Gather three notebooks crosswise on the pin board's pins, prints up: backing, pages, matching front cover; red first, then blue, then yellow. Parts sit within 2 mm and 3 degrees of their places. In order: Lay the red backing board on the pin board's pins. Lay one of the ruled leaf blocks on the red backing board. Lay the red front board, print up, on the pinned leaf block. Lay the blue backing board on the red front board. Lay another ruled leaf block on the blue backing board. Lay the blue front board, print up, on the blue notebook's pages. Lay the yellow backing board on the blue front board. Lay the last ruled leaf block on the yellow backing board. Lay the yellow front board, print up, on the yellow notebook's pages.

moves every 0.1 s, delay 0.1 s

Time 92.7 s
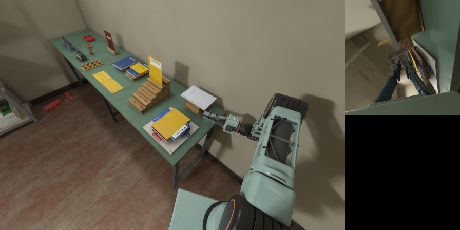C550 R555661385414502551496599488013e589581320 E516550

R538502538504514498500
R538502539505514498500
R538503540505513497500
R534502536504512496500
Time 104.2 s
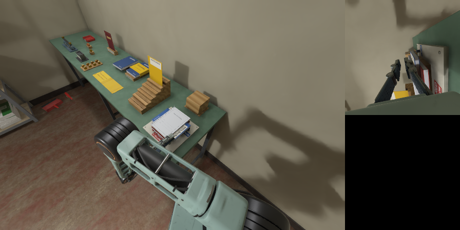C550 R497661341574498567508600495016e464577293 E516550

R503482503490489491500
R502485508489488490500
R501486511489488490500
R500487514490488491500
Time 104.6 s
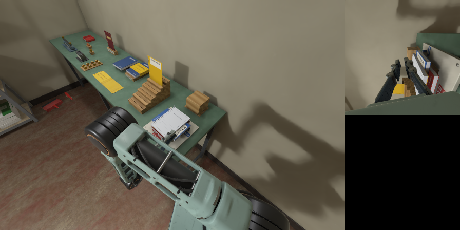C550 R498653342562500578523596482016e465566291 E516550

R498488518490488491500
R498489521490487491500
R497491523490487492500
R497492525490487492500
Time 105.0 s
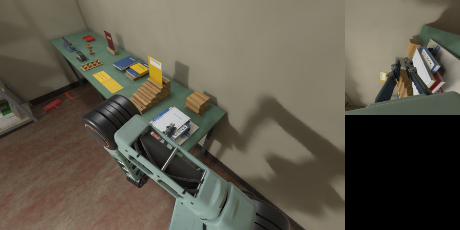C550 R498647349547505588540588474016e469556291 E516550

R496493527490486492500
R495493529490486492500
R495494530491486492500e516479503
R495494531491486492500e517481503
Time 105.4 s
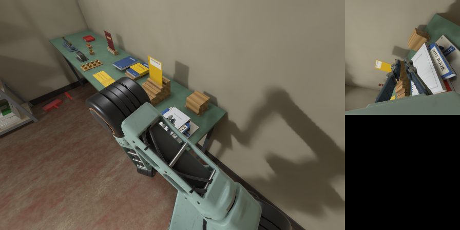C550 R496644361529514595556578471016e475547292 E516550

R495495531492485491500
R495495531493485491500
R495495531494485490500
R495495531494485490500
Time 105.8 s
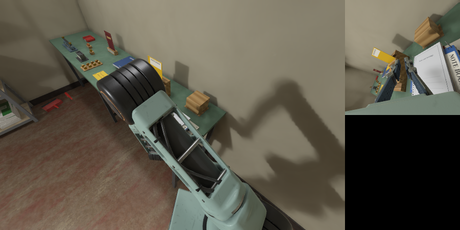C550 R494642375511522597571566477016e483539295 E516550

R495496531494484490500
R495496531495484490500
R495497530495485491500
R495497530495485491500
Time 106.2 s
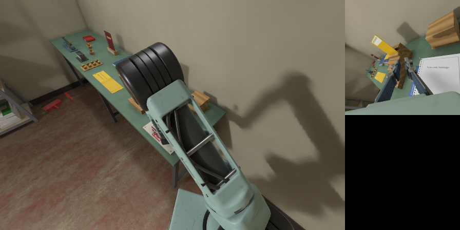C550 R492640387495529596583554488016e491535298 E516550

R496496530496484490500
R496496529497484490500
R495497528496484490500e517498510
R496497529496484490500
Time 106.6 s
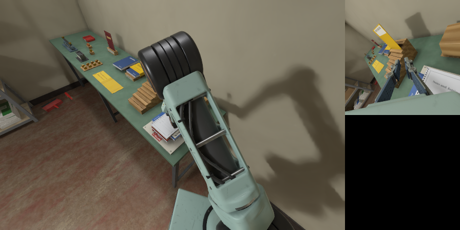C550 R490638401477537590592539507016e499532303 E516550

R496497529497484490500
R496498528497485490500
R495498528497484490500
R495497528497484490500
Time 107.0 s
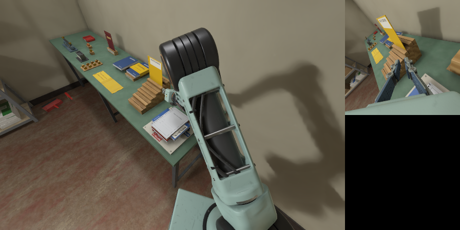C550 R488637414463546581593525527016e508533308 E516550

R497497528497484490500e523509516
R496497528498484490500
R496498527498484490500
R497497525498486491500
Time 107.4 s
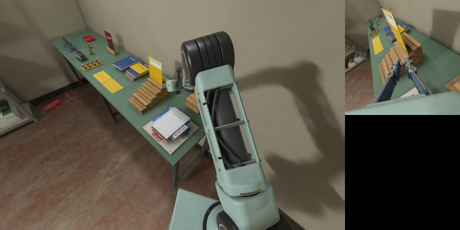C550 R486636427454556569587513548016e518537315 E516550

R498498522499487492500
R497499519499489493500
R498500518499490493500
R498499517499490494500
